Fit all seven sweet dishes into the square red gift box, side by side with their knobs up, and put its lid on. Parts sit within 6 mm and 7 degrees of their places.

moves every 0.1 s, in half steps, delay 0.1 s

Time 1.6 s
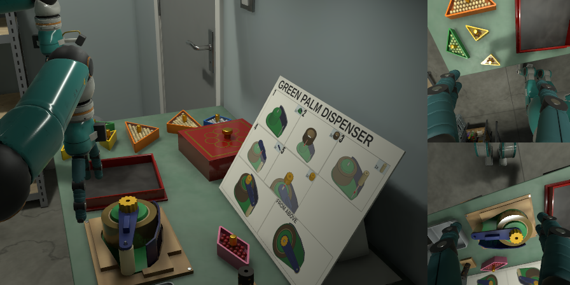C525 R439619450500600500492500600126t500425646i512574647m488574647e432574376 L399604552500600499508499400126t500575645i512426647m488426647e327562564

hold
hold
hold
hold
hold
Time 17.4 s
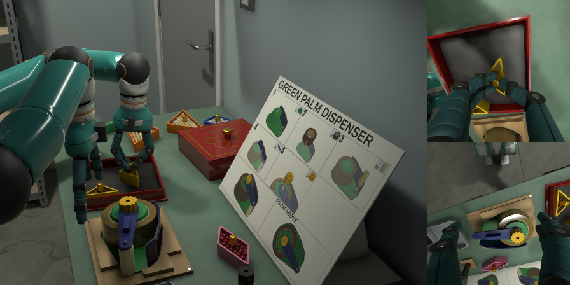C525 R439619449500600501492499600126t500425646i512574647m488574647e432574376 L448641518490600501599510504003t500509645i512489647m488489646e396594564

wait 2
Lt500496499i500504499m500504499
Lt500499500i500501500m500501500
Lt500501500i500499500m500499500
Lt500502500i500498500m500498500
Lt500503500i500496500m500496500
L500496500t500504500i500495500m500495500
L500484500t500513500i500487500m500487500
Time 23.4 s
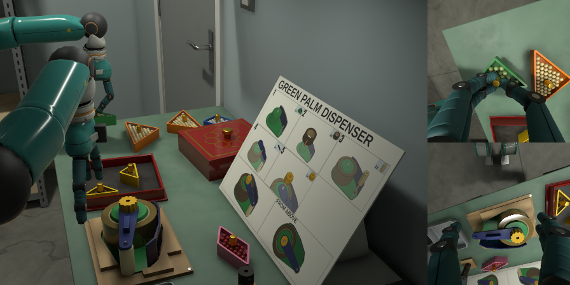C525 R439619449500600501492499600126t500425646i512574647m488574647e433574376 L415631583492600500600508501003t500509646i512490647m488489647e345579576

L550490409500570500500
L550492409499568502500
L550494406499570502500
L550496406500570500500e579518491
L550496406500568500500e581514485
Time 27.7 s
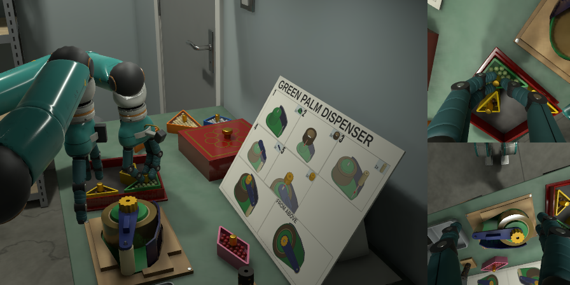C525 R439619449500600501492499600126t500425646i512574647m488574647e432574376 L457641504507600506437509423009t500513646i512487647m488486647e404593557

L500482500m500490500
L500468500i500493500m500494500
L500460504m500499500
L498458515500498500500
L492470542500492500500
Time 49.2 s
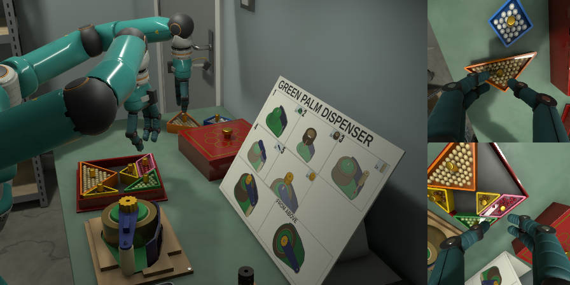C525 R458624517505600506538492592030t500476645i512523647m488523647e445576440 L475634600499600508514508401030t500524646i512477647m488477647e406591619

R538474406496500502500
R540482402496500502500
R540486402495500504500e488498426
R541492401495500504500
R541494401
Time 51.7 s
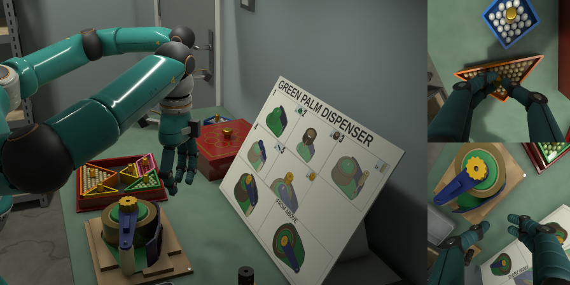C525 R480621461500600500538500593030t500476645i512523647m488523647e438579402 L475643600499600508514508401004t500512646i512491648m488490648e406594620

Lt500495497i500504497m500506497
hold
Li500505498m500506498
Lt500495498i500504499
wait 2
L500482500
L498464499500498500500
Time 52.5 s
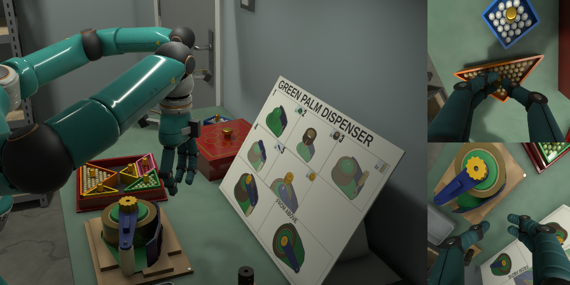C525 R480621461500600500538500593030t500476645i512523647m488523647e438579402 L475643600499600508514508401003t500511645i512492647m488491647e406593620

L493446489500490500500
L485440474500480500500
L474444451500468500500t500494498i500505498m500506498
L461456431500458500500t500493498
L453468416500452500500e503478492
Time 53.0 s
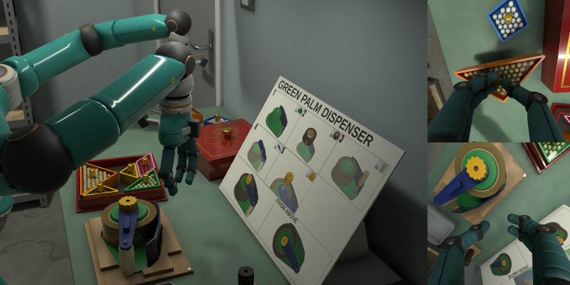C525 R480621461500600500538500593030t500476645i512523647m488523647e438579402 L471629592498600507532508406003t500511645i512492647m488491647e406589619

L453478414500450500500t500493497m500506497e502468489
L451488413499450502500e505474489
L450494410499450502500e511482486
L450500410499448502500
L450500410500448500500
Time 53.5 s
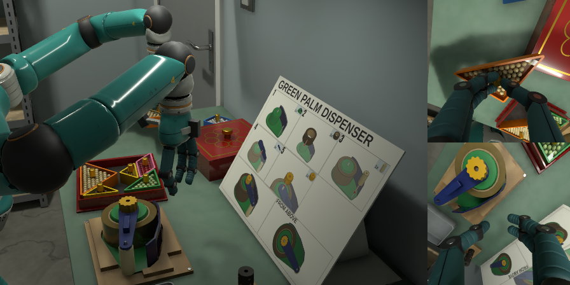C525 R480621461500600500538500593030t500476645i512523647m488523647e438579402 L457625568494600506571508430002t500511645i512492647m488491647e408583615

L452502411498450499500
L452506411497450501500
L452510411499448502500
L453514414499450502500e527482465
L456516423497456501500e523484467
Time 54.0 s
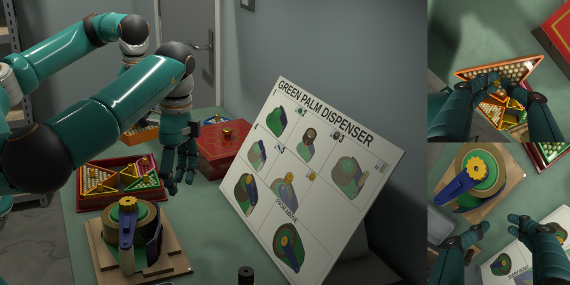C525 R480621461500600500538500593030t500476645i512523647m488523647e438580402 L444627543492600503595508471002t500511645i512492647m488491647e415579607

L464516437498462499500
L477516457500474500500
L487516475499484502500
L495510490
hold
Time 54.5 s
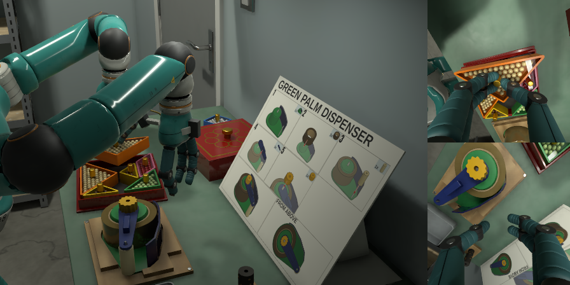C525 R480621461500600500538500593030t500476645i512523647m488523647e438580402 L436631531492600501600508496002t500511645i512492647m488491647e419579602

L500500500
hold
hold
L500504500500498500500
L500508500500496500500
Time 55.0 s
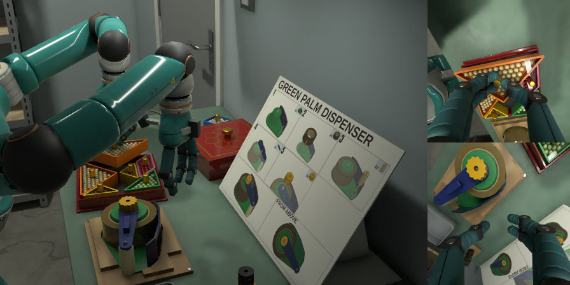C525 R480621461500600500538500593030t500476645i512523647m488523647e438580402 L436631530492600500600508496002t500511645i512492647m488491647e420579602

L500512500
L500514500
L501518498
L501522498
L500522500
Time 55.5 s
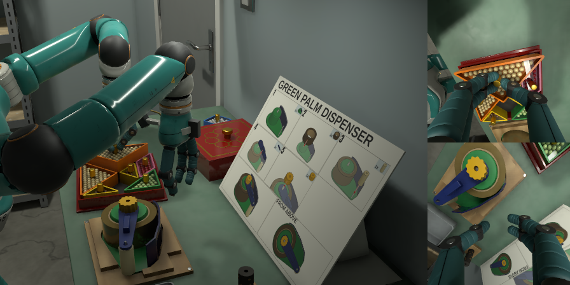C525 R480621461500600500538500593030t500476645i512523647m488523647e438580402 L436636530492600500600508498002t500511645i512492647m488491647e420581602

L499520502
L500518500
L500514500
L500510500
L500506500
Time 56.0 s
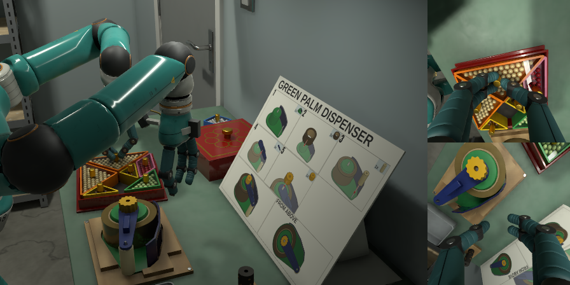C525 R480621461500600500538500593030t500476645i512523647m488523647e438580402 L436641530491600500600509498002t500511645i512492647m488491647e421584603

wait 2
Lt500495498i500504498m500504498
Lt500498499i500501499m500501499
Lt500501500i500499500m500499500
Lt500502500i500498500m500498500
Lt500503500i500497500m500497500
L500496500t500504500i500495500m500496500
L500482500t500511500i500485500m500487500
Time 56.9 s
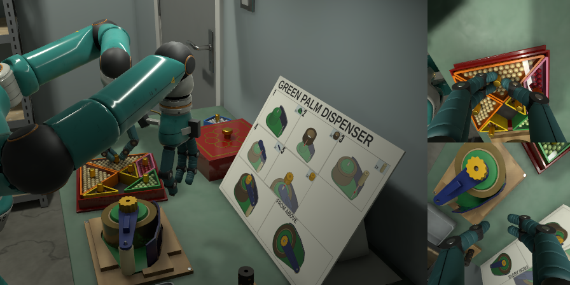C525 R480621461500600500538500593030t500476645i512523647m488523647e438580402 L436641530492600500600508498009t500514646i512488647m488488647e421584603

L500466500i500487500
L504458505i500492500m500492500
L512460515
L531472536
L554484557
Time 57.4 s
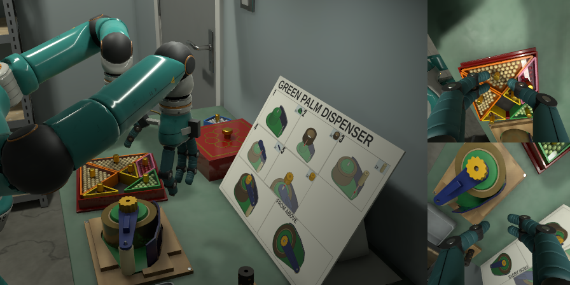C525 R480621461500600500538500593030t500476645i512523647m488523647e438580402 L440632534492600500600508498030t500524646i512477647m488477647e418580604

L566492572e477506528
L570494577e477502526
L572498581
L572500581501502498500
L573498579
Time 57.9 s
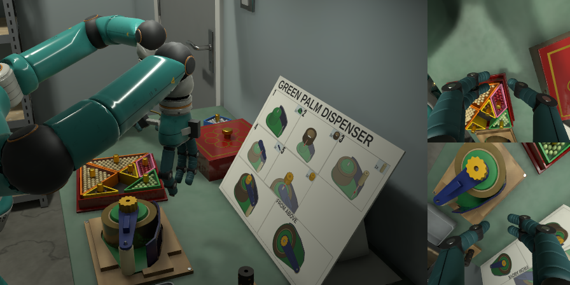C525 R480621461500600500538500593030t500476645i512523647m488523647e438580402 L459630555491600499600509497030t500524646i512477647m488477647e414583610

L573498579
L575500580
L575502580
L573504579
L573504579
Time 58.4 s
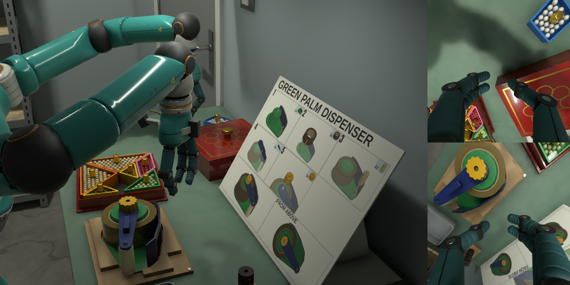C525 R480621461500600500538500593030t500476645i512523647m488523647e438580402 L479630577492600499600508497030t500524646i512477647m488477647e417586608

L574506577
L572506576
L562508563501502498500
L551508551
L539510539
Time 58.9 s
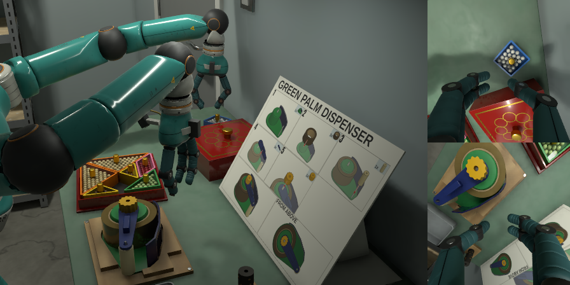C525 R480621461500600500538500593030t500476645i512523647m488523647e438580402 L496632596492600499600508496030t500524646i512477647m488477647e428588595

L529512525
L519510514501500498500
L510506506
hold
hold
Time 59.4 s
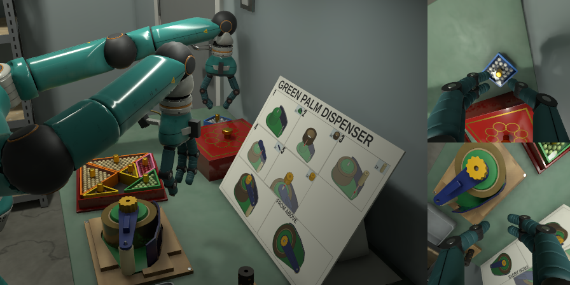C525 R480621461500600500538500593030t500476645i512523647m488523647e438580402 L500635601492600500600508496030t500524646i512477647m488477647e433589583

hold
hold
hold
L501500498
hold
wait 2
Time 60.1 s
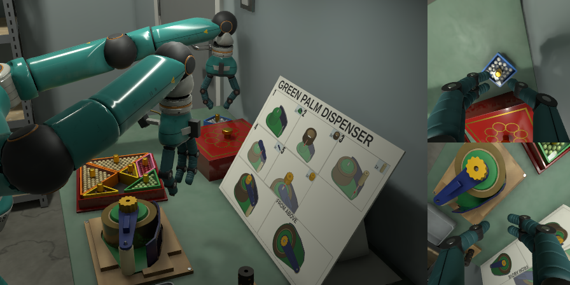C525 R480621461500600500538500593030t500476645i512523647m488523647e438580402 L501635600492600500600507496030t500524646i512477647m488477647e434589583

L499516502t500495500i500506500m500506500
L498534503
L497538505t500495500i500506500m500506500
L501530503t500495500i500506500m500506500
L500518500t500495500i500506500m500506500
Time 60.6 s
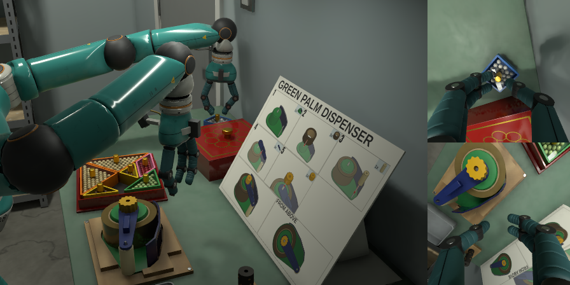C525 R480621461500600500538500593030t500476645i512523647m488523647e438580402 L500641601492600500600508496019t500519646i512483647m488483647e432593589

L500510500t500495500i500506500m500506500
L500504500t500495500i500506500m500506500
L500502500t500495500i500506500m500506500
Lt500495500i500506500m500506500
Lt500498499i500502499m500502499
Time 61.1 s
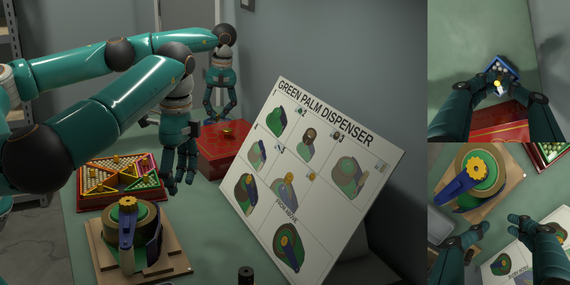C525 R480621461500600500538500593030t500476645i512523647m488523647e438580402 L500643601492600500600508496005t500512646i512491648m488490648e431593590

Lt500495498i500504498m500504498
Lt500494497i500505497m500504497
Lt500493497i500506498m500505498
hold
hold
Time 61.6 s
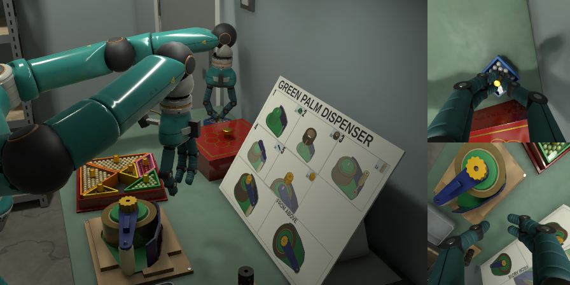C525 R480621461500600500538500593030t500476645i512523647m488523647e438580402 L500643601492600500600508496003t500511646i512492647m488492647e431593590

hold
L500480500
L498460499
L496442491500498500500
L492436483
L483448470502498501500
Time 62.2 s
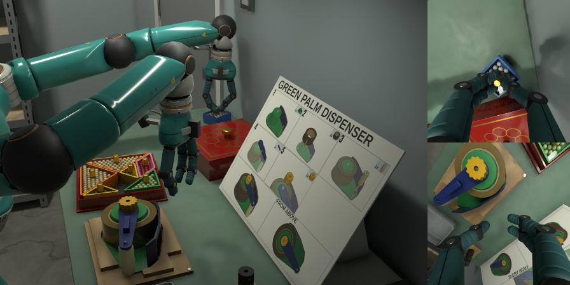C525 R480621461500600500538500593030t500476645i512523647m488523647e438580402 L500635600493600500600507497003t500511646i512492647m488492647e432590587

L475468461502496501500
L471478456500496500500
L463482439498496499500
L451484420500494500500e466484543
L444488408499494502500
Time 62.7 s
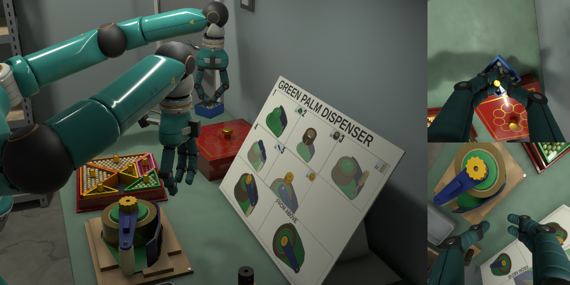C525 R480621461500600500538500593030t500476645i512523647m488523647e438580402 L492626586493600500600507501003t500511646i512492647m488492647e423584600

L443492407499494502500
L443496407499494502500
L444498405497496501500
L445498404497496501500
L445500404499494502500
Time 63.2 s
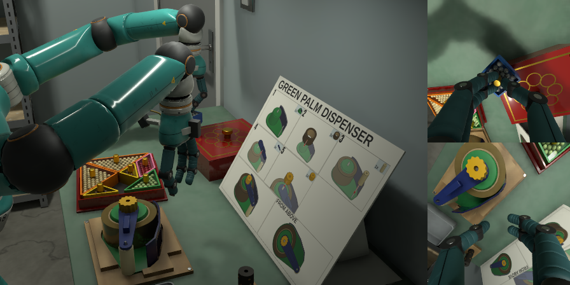C525 R480621461500600500538500593030t500476645i512523647m488523647e438580402 L478624563493600500600507505003t500511645i512492647m488492647e420582603

L445500404499494502500
L444500405499494502500
L445500407e515488472
L444502405497496501500e517484466
L445504407497494501500
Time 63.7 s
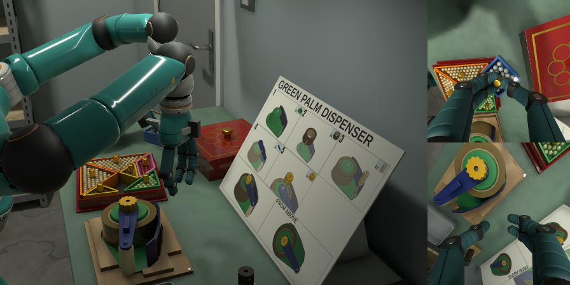C525 R480621461500600500538500593030t500476645i512523647m488523647e438579402 L462624538492600500599508510003t500511645i512492647m488492647e423580597

L445506407499494502500
L447506408499494502500
L448508413500494500500
L458512428500496500500
L468520446499496502500
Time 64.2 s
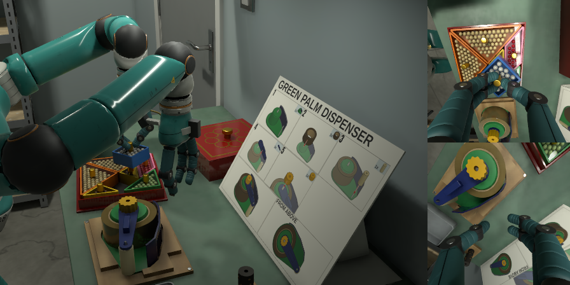C525 R480621461500600500538500593030t500476645i512523647m488523647e438580402 L446626510492600499598508516003t500511645i512492647m488492647e430577581

L482526472
L495530490
L501522498498500499500
L500510500
hold
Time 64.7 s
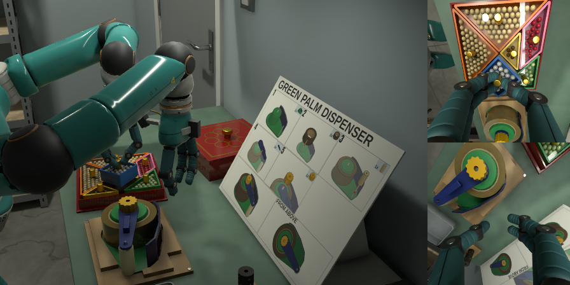C525 R480621461500600500538500593030t500476645i512523647m488523647e438580402 L443632505492600498598508517003t500511645i512492647m488492647e432579579

hold
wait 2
L500500500501498503500
L500504500501496506500
L500510500
L501514498
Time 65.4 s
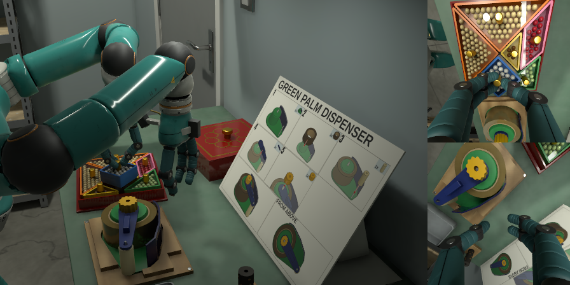C525 R480621461500600500538500593030t500476645i512523647m488523647e438580402 L442633505490599499598510519003t500511645i512492647m488492647e432580579

L500516500
L500520500i500506497m500504499
L500520500
L500520500
L500518500
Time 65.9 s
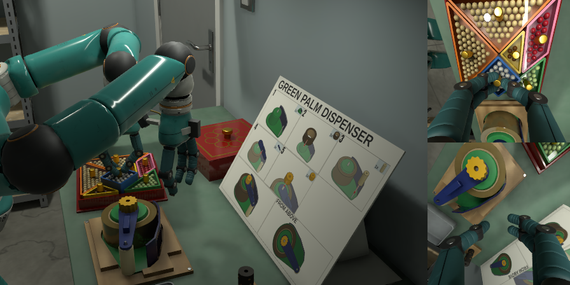C525 R480621461500600500538500593030t500476645i512523647m488523647e438580402 L442638505490599499598510519002t500511645i512492647m488492647e433582579

L500516500
L500510500e500500500
L500506500e498492499
Le499498502
hold
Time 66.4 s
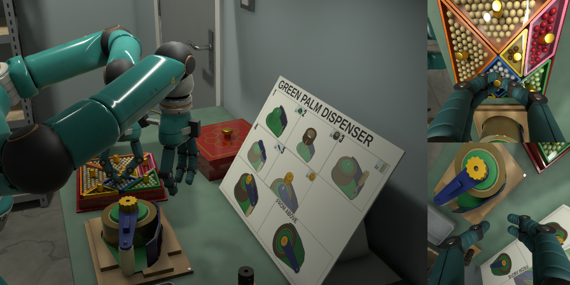C525 R480621461500600500538500593030t500476645i512523647m488523647e438579402 L442641505490599499598510519002t500511645i512492647m488492647e433583579

hold
hold
Lt500495498i500504498m500503499
L500498500t500498500i500502500m500501500
Lt500501500i500499500m500499500
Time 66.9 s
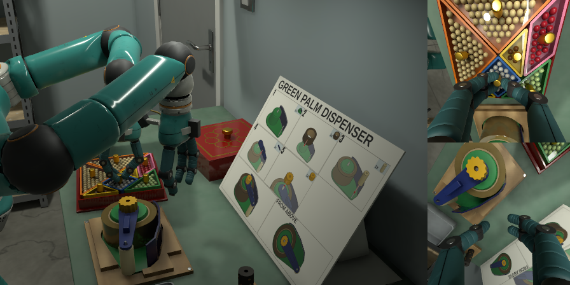C525 R480621461500600500538500593030t500476645i512523647m488523647e438580402 L442641505490599498598510519003t500511645i512492647m488492647e433583579

Lt500502500i500498500m500498500
Lt500503499i500497499m500497499
L500498500t500504500i500496500m500495500
L500484500t500511500i500486499m500485499
L502468501t500516500i500482500m500482500
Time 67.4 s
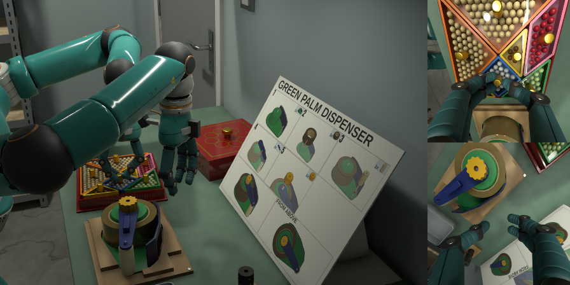C525 R480621461500600500538500593030t500476645i512523647m488523647e438580402 L442641505490599499598510519011t500516646i512487647m488487647e433582579

L507456507t500512500i500486500m500486500
L521450516m500493500
L544452532501502498500i500498500
L563460549
L574468559499502497500
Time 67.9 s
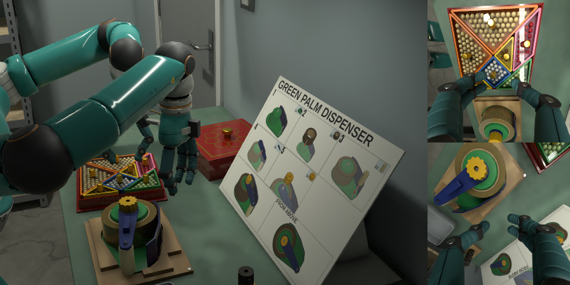C525 R480621461500600500538500593030t500476645i512523647m488523647e438580402 L448630509490600499598510519041t500529646i512472647m488472647e431579581

L579476562
L579484562502502497500
L581490563502502497500
L582492561500502496500
L582494561
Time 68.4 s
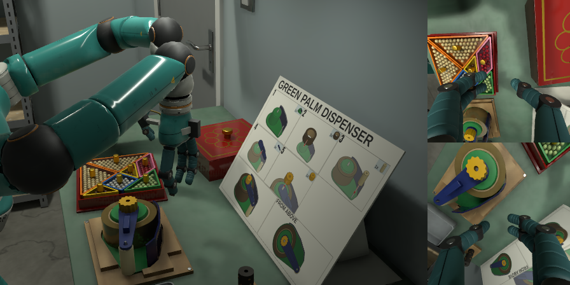C525 R480621461500600500538500593030t500476645i512523647m488523647e438580402 L472623527492600499598508517041t500530646i512472647m488471647e430580585

L580498560500502496500
L580500560
L582502561502502497500
L580504560502502497500
L573506553500502496500
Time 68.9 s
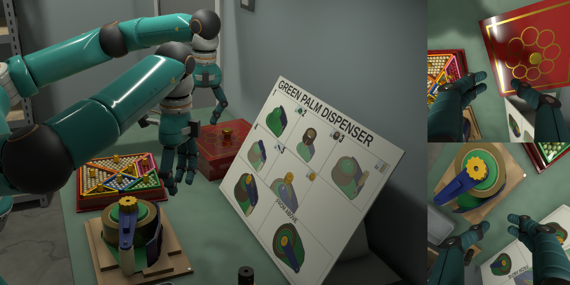C525 R480621461500600500538500593030t500476645i512523647m488523647e438580402 L492623542494600499599506515041t500530646i512472647m488471647e432581581

L560508543
L541510528
L525510516
L513508506
hold
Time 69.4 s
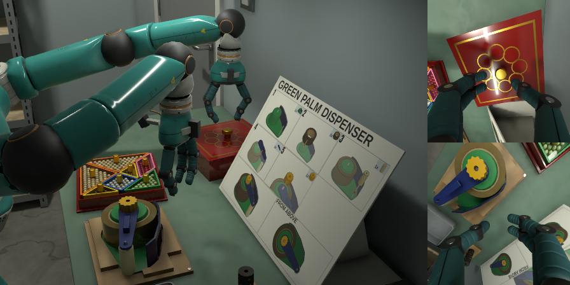C525 R480621461500600500538500593030t500476645i512523647m488523647e438580402 L506626553496600499599504514041t500530646i512472647m488471647e437584567

L503500499501500498500
hold
hold
L498518499t500495500i500505500m500504500
L498536499i500506500m500505500
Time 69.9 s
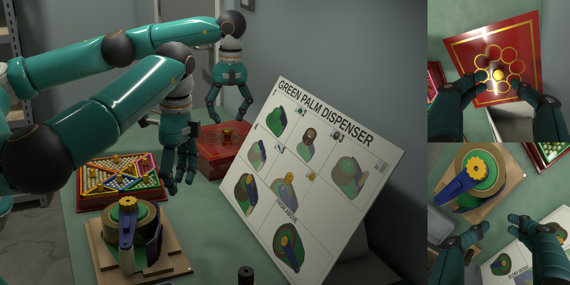C525 R480621461500600500538500593030t500476645i512523647m488523647e438580402 L506626553497600499599503514041t500530646i512472647m488472647e436584568

L499540502t500495500m500505500
L500530500t500495500i500506500m500505500
L500518500t500495500i500506500m500505500
L500510500t500495500i500506500m500505500
Lt500495500i500506500m500505500
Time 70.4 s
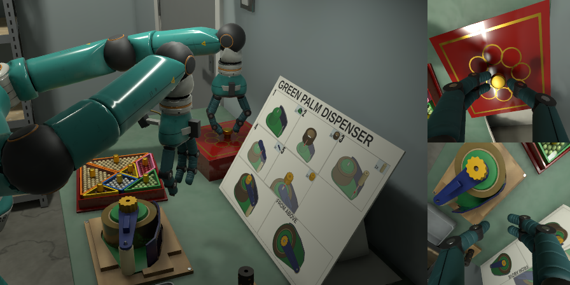C525 R480621461500600500538500593030t500476645i512523647m488523647e438580402 L506634553497600499599503514024t500521646i512481647m488479647e436588572

L500502500t500499500i500506500m500505500
Li500501500m500505500
Lt500494498i500504498m500503499
Lt500485495i500510496m500508497
Lt500479491i500516493m500513494
Lt500484493i500513495m500511495
Lt500485494m500511496
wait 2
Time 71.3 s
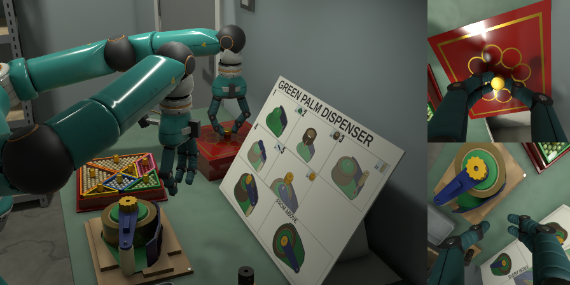C525 R480621461500600500538500593030t500476645i512523647m488523647e438580402 L506634553497600499599503514017t500518645i512484646m488483646e437588572

L497482498
L492464495500502500500
L470446484500504500500t500484493m500512495
L447440471500506500500t500483493i500514495m500513495
L427446461500506500500t500481492i500515494m500515494e473462554
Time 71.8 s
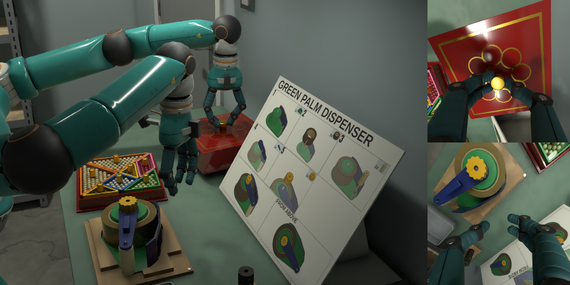C525 R480621461500600500538500593030t500476645i512523647m488523647e438580402 L500625549497600500599503511017t500518645i512484647m488483646e434583577

L417460455500506500500t500479490i500517493m500516493
L410472451500508500500
L409478450499508502500
L407484449499508502500m500516494
L408488447499508502500
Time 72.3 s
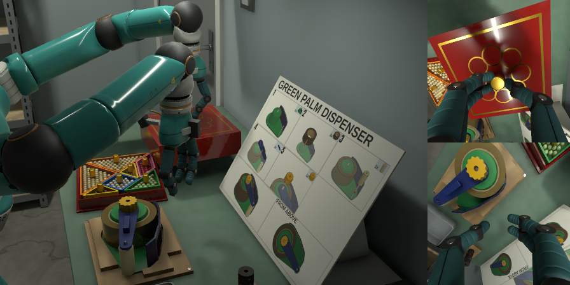C525 R480621461500600500538500593030t500476645i512523647m488523647e438579402 L476617536497600500600503504016t500517645i512485646m488483646e427577589

L408490447499508502500
L408494447499508502500
L408498447499506502500e493484500
L410502448499506502500e493480496
L418504453499508502500
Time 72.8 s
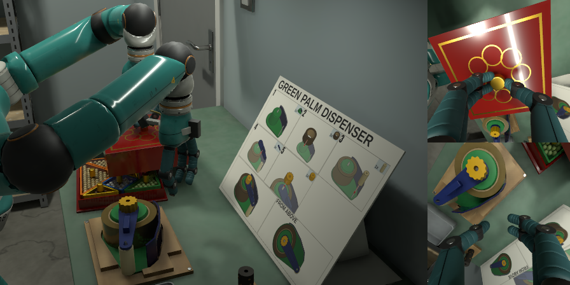C525 R480621461500600500538500593030t500476645i512523647m488523647e438579402 L451617522497600500600503498016t500517645i512485646m488483646e425573590

L430508461499506502500
L453512473499504502500
L473514483
L488510493
L497502498
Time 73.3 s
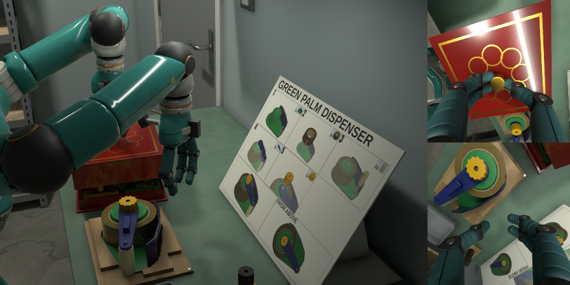C525 R480621461500600500538500593030t500476645i512523647m488523647e438579402 L439620516497600500600503494016t500517645i512485646m488483646e425572588

hold
hold
L501502498501500503500
L504508498500500504500
L504514498
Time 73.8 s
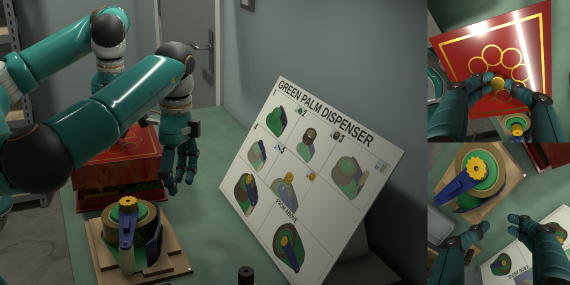C525 R480621461500600500538500593030t500476645i512523647m488523647e438579402 L440620516495600500600505494016t500517645i512485646m488483646e426573588

L500518500
L497522501
L500522500
L502520501
L500520500
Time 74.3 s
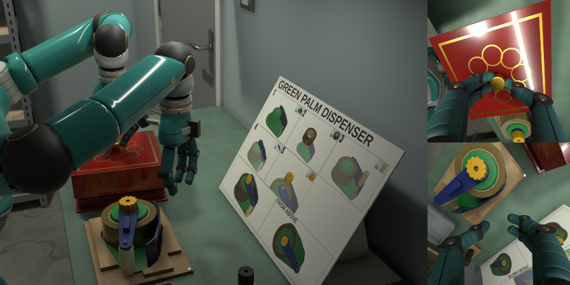C525 R480621461500600500538500593030t500476645i512523647m488523647e438579402 L440626516495600500600505494016t500517645i512485646m488483646e427575588

L500518500
L500516500
L500516500
L500516500
L500512500
